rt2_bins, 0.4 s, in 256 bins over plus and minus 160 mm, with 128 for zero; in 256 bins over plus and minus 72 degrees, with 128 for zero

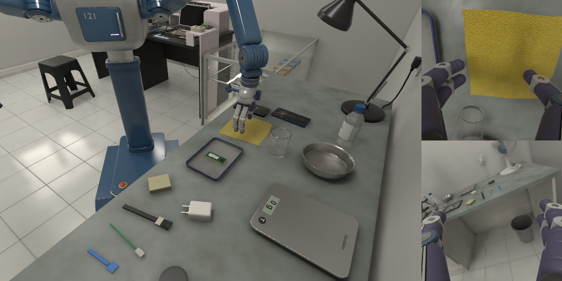R 576 -310 951, 68 72 -11, 64 -67 -37, 126, tips 0 -75 146, 12 74 147, -12 74 147. L 543 484 850, 0 -1 -100, -77 64 -1, 82, tips 0 54 146, 12 -45 147, -12 -45 147. Camera 1218 226 1316, -77 15 -61, 18 98 2

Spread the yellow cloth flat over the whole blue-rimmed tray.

0 128 128 128 128 128 128 0 128 128 128 128 128 128 128 128 128 128 128 113 128 128 128 140 128 119 128 128 134 128 128 134 128
